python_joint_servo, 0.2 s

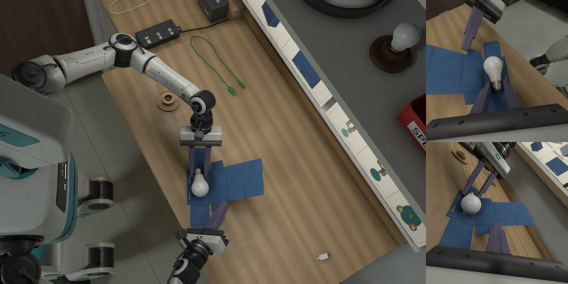R joints 55 49 -78 98 -82 11 -75, 571 -56 55, 53 77 -35, 75 -23 62, 0. L joints 62 36 -68 84 -85 71 -55, 504 71 18, -4 -57 -82, -100 7 0, 34. Torso joints 272. Base. Camera 374 -364 1373, 13 37 -92, 99 -9 10
right.servo_j([0.961, 0.858, -1.367, 1.712, -1.438, 0.190, -1.317])
right.gripper.move(0.000)
left.servo_j([1.089, 0.634, -1.179, 1.474, -1.477, 1.244, -0.954])
left.gripper.move(0.034)
torso.move(0.272)
base.move(0.000, 0.000, 0.000)

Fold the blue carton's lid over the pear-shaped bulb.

right.servo_j([0.961, 0.886, -1.415, 1.767, -1.558, 0.098, -1.266])
left.servo_j([1.072, 0.624, -1.202, 1.464, -1.509, 1.229, -0.941])
torso.move(0.271)
